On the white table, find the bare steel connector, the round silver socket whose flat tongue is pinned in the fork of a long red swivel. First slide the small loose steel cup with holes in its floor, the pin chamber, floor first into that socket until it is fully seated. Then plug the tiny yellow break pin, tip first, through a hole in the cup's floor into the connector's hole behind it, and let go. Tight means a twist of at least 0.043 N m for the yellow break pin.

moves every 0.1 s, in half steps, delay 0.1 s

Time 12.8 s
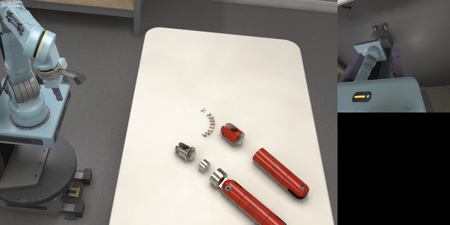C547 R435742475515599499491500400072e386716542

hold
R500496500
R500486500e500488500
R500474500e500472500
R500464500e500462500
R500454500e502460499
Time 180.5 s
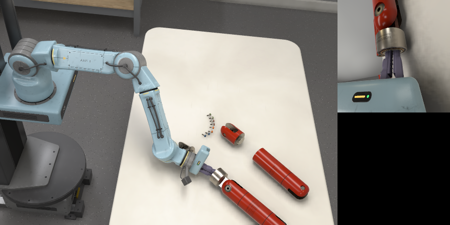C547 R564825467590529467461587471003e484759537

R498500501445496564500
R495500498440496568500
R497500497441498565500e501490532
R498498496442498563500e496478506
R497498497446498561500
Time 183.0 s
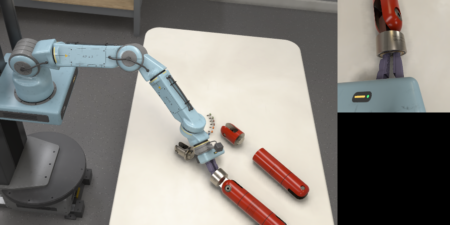C547 R564824464544552427429470436008e486758546

hold
hold
R504502498500500500495
R504502498501500497500
R504502498514500483500
R504504498529502467500
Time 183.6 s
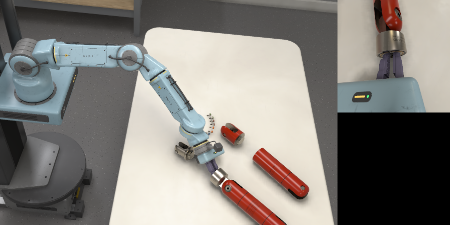C547 R564824464545551427429471436008e486758547

R504506500541502454500
R504506500546504447500e505522517
R504506500551504442500
R504506500554504439504
R506504499556504438500
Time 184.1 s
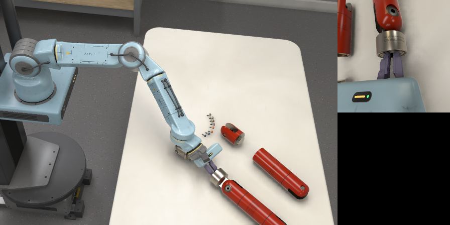C547 R565825465566551445427528437007e487761551

R507504501556504438500
R506502499553504442500
R504502500543502453500
R504502498531502467500
R504502498521502478500
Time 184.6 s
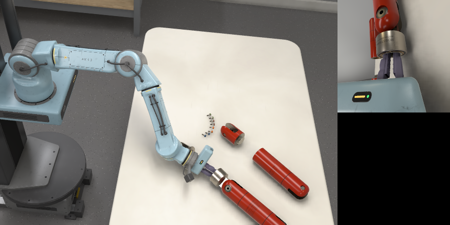C547 R566825465588530463458584467007e485760539

R504502498512500488510
R502502499
R499502503
R496500506502498499500
R494498507503496501497
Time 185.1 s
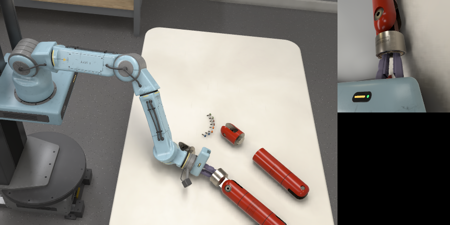C547 R566825465591524465467591476010e484760536

R496498506503498501497
R498500505501498502497
R498500505497498503500
R498500505487496515500
R497500503470496535500
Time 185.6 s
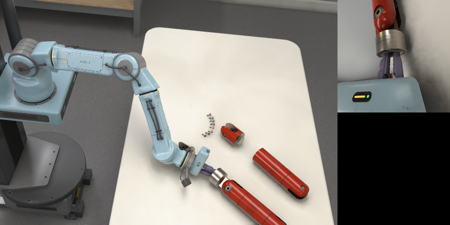C547 R565825466591525467466591475007e484759536

R498502501454496555508
R497500499445496564500
R497500499447498558500
R498500501471500533500
R500500500491500510500
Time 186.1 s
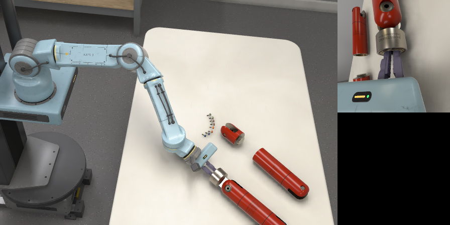C547 R564825466574549454433549444006e486759548

hold
hold
R500500500500500500500
R500500500499500503500
R498498501494500507500
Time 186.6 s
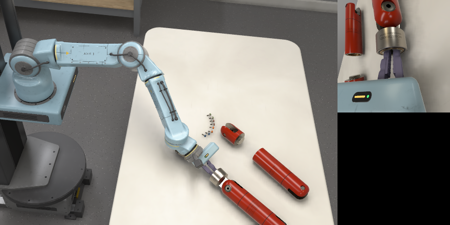C547 R564825466572551452431544442006e486759549

R498498501485500515500
R498500501468498536500e498486501
R497500499454498553500
R497498497449496558500
R499496498449496558500e496490476
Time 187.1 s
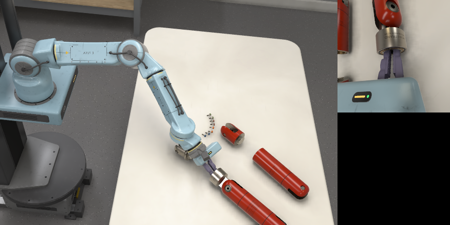C547 R563825466558556441425510435006e486756550

R500496496449498558500
R499496498460500544500
R499498498474500529500
R499500498487498515500
R499500498495500504503
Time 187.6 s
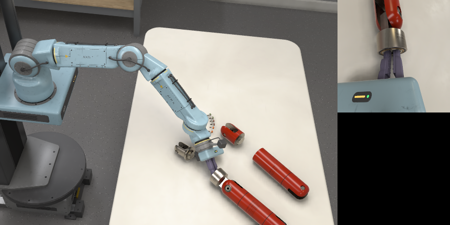C547 R563824465536549421435452441006e486759547

R497498499
hold
hold
R503500497499498498500
R504500494
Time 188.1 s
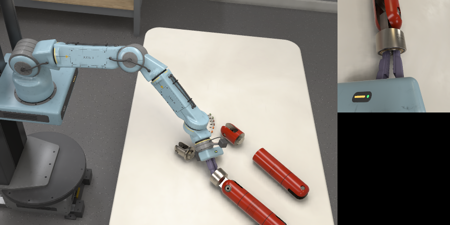C547 R563824465536548420436450442008e486759547

R506502493500498496500
R507502490505498491500
R506502493510500487500
R504502494514500483500
R503502497516500482500
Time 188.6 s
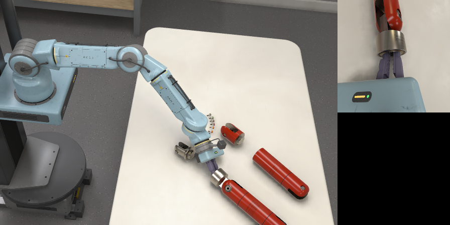C547 R564824464540549422433458439008e486759547

R503502497512502484500
R503502497509502490500
R503500497507500495500
R501500497503500497500
hold
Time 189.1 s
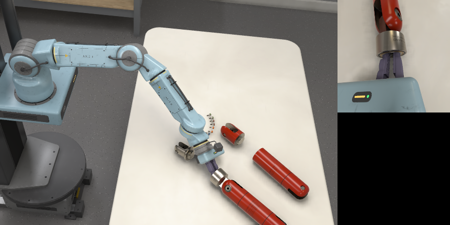C547 R564824464545551427429471436008e486758546

hold
R501500497500500500495
hold
R502500499
hold
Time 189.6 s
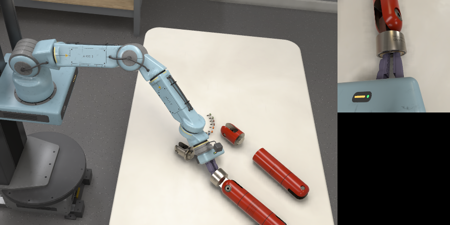C547 R564824464545551426429471436008e486758547

hold
hold
R501500497503500497500
R502502499514500483500
R502504499527502468500
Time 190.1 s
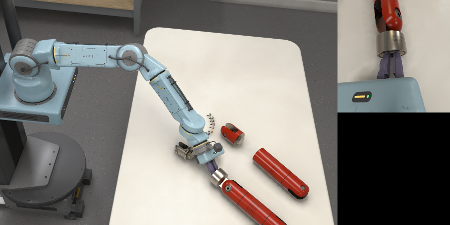C547 R564824464546551428428474436007e486758547

R503504501538502457500
R503506501545504449500
R503504501550504445500
R503504501551502442500
R504504500551502442500
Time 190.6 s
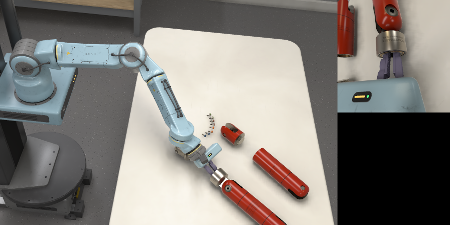C547 R565825465569550447428534439007e487762552

R504502500553504442500
R505502502555504441500
R504500500545504449500
R503500501536502462500
R502500499524502474500
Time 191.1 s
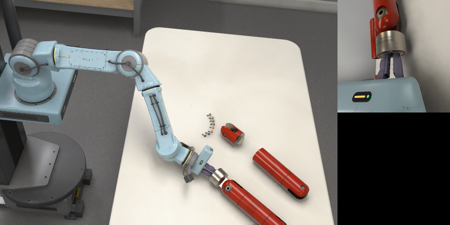C547 R566825465588529463458585468007e486762542

R502500499513500485500
hold
hold
R500500500500502500510
R499502503
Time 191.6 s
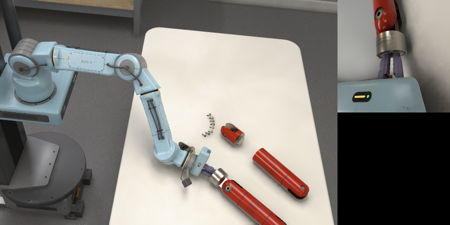C547 R566825465591524465467591476007e485762538

R495502504502498499500
R493500505503496501500
R493500505501496502505
R494500507501496502497
R496498506499498503500
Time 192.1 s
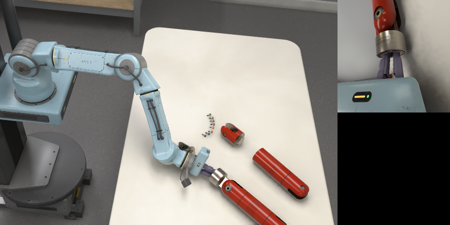C547 R565825466591524466467591476008e485761537

R498498505493498510500
R497502503476498530505
R497500499456496550500
R498500501448496560500
R497500499465498540500
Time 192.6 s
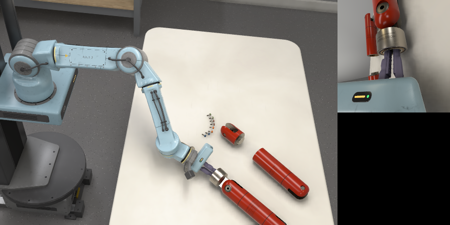C547 R564825466583540462445571456005e486760544

R500498500488500512500
hold
hold
hold
R499500498483498521500
R497500499465498540500
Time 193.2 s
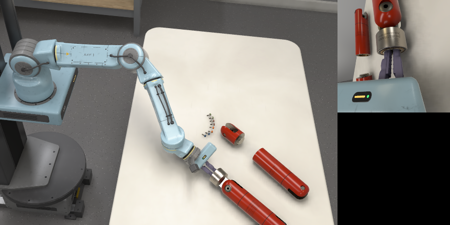C547 R564825466578546457438559449005e486760548

R498500501457498547500e500490515
R497500499454498553500e493468494
R496496495452498554500
R499496498450498555500e492476471
R499496498450498555500e496494476
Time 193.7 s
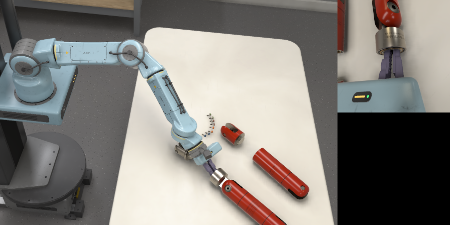C547 R563825466556556439425503434005e486756550

R498494496456498550500
R499498498467498539500
R498500496478500525500
R497500499490500511500
R500498500498500501504
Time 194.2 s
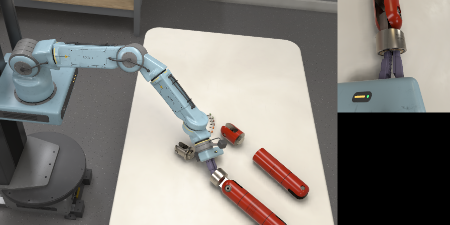C547 R563824465536549421436451441005e486759546

hold
R501500497500500500500
R502500495497498499500
R504500494498498496500
R506502493502498495500
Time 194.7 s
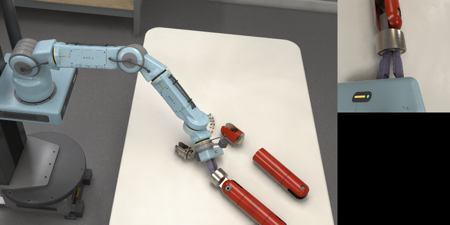C547 R563824465536548420436450441008e486759547

R505502491507500490500
R504502494511500484500
R504502494514500483500
R503502497516500482500
R503502497513502485500
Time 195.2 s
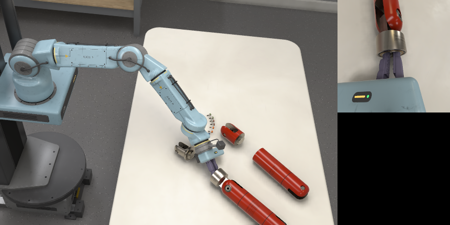C547 R564824464542549424432461438008e486758546

R503502497507502490500
R502500495504500494500
hold
R503500497
R503500497500500500500
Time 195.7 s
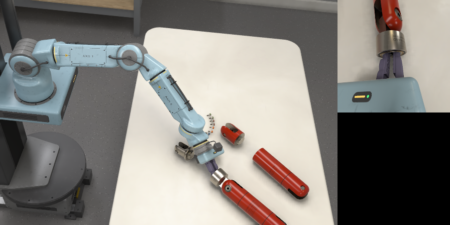C547 R564824464545551427429471436008e486758547

hold
hold
R503502497507500490500
R503502497514502483500
R503502497513502485500
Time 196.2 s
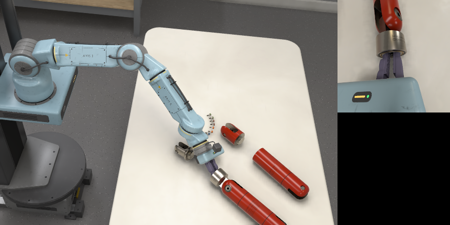C547 R564824464547551428428476435008e486758547

R503500497509500490495
R503500497506500493500
R502500499508500492500
R502502499516500482500
R502504499526502471500
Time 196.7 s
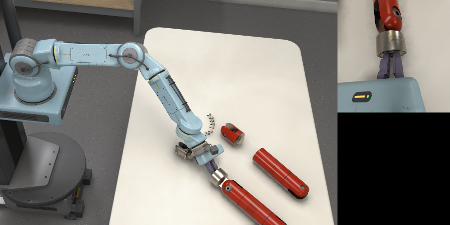C547 R564825464552553433426489434007e486758549

R502504499537504460500
R503504501544504450500
R503504501547504444500
R504502500553502442500
R504502500555502441500
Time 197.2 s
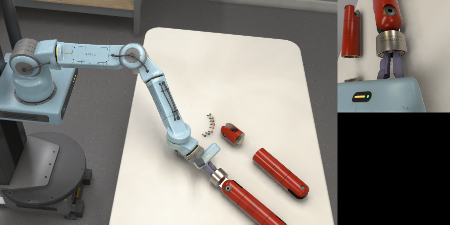C547 R565825465573547451432545443007e487763552

R504502500551504442500
R504500500544504452500
R504500500536502462500
R502500499525502472500
R502500499516502482500
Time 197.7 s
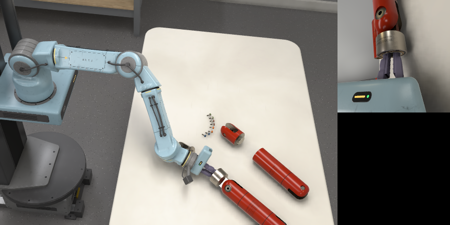C547 R566825465589527464462588471007e485762540

R502500499509500491500
hold
hold
R500500500500500500510
R499502503
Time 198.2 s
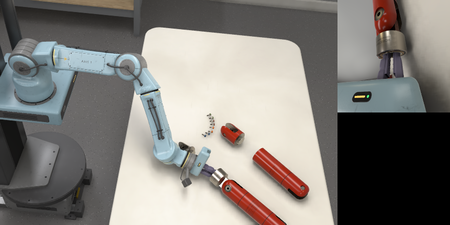C547 R566825465591524465467591476007e485762538

R497500503502498499500
R494500507
R494498507502496499500
R496498506501496502494
R496496506497498503494
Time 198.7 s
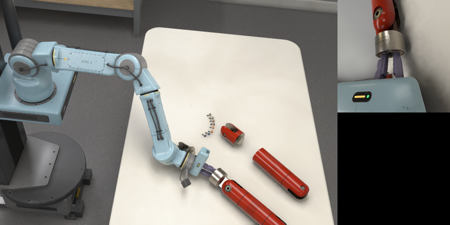C547 R565825465591524467467591476012e485761538

R495498504493498510500
R496500502476496530504
R498500501456496550500
R498500501446496561500
R497500497444498566500e506498548
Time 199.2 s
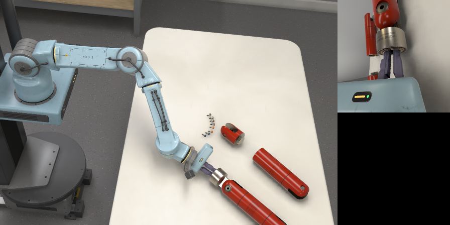C547 R564825467583540462445571456006e486760544

R499498498441498565500e500482524
R498498496444498562500e495472502
R497498497448498560500
R497498499449496558500
R499496498450496555500e497494477
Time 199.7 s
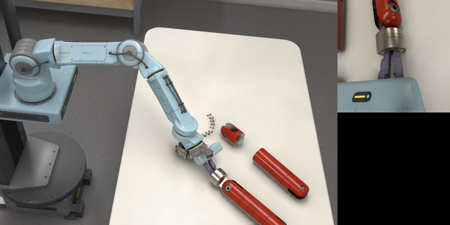C547 R563825466557556439425506435006e486756549

R498496496454498553500
R499496498463500540500
R499498498475500527500
R500500500489500514500
R499500498497500503503
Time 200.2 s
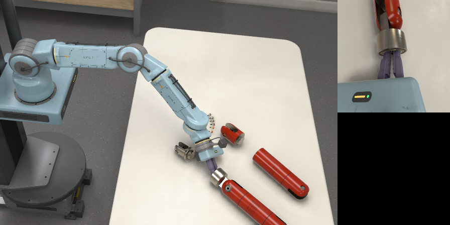C547 R563824465536549421435452441006e486759546

hold
hold
R500500500
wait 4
R501500497499498498500
R504500494
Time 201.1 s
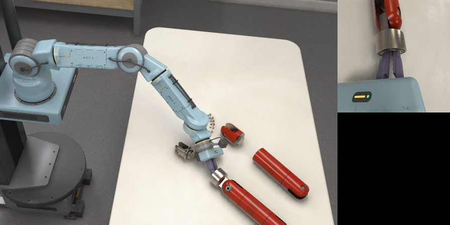C547 R563824465536548420436450441009e486759546

R506500493500498496500
R507502490503500492500
R506502493510500487500
R504502494516500482500
R504502494519500479500
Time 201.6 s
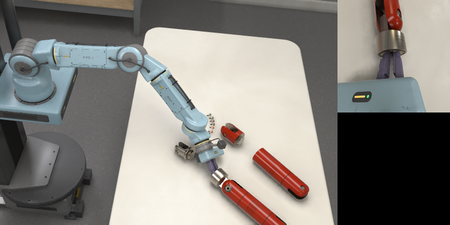C547 R564824464540549423433458439008e486759546

R502502495517502479500
R503502497514502483500
R503502497511500486500
R501500497508500492500
R501500497505502496500
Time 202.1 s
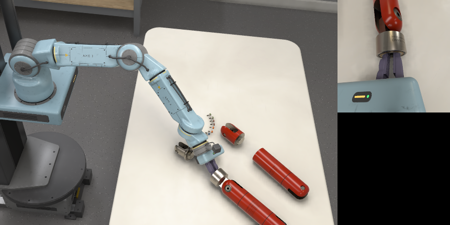C547 R564824464548552429428477435009e486758547

hold
hold
R502500499499500498495
hold
hold
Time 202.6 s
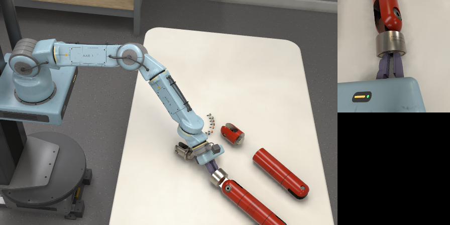C547 R564824464548552429427479435008e486758547

hold
hold
hold
R501500497508500492500
R500502500521500478500
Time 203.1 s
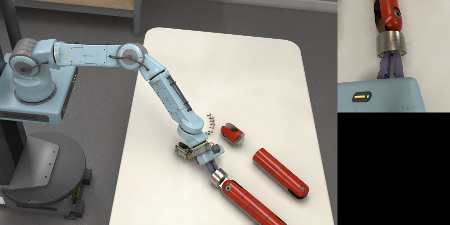C547 R564825464549552430427481435007e486758547

R500504500532502464500
R503506501541504454500
R503506501547504449500
R503504503551504442500
R505504502554504439500
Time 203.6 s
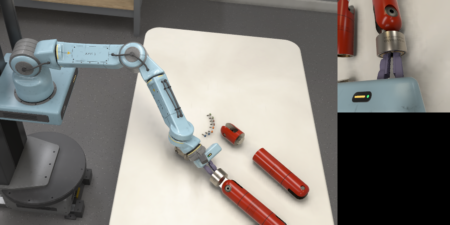C547 R565825464568550447428533439007e487763552

R505504502555502441500
R504502500553502442500
R504500500544504452500
R504500500534502463500
R504500500522502475504
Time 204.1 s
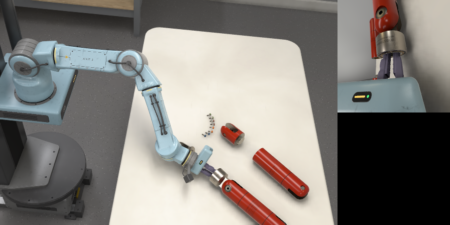C547 R565825465588530463458585468007e486762542

R504500498513502485500
R504500498508500492500
hold
hold
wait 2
R502500499500500500510
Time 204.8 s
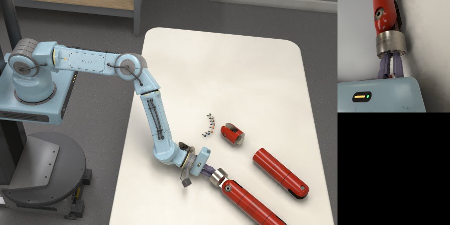C547 R565825465591524465467591476007e485762538

R498502501500498500500
R497500503
R495500504503498501500
R494498507
R496498506500498500494
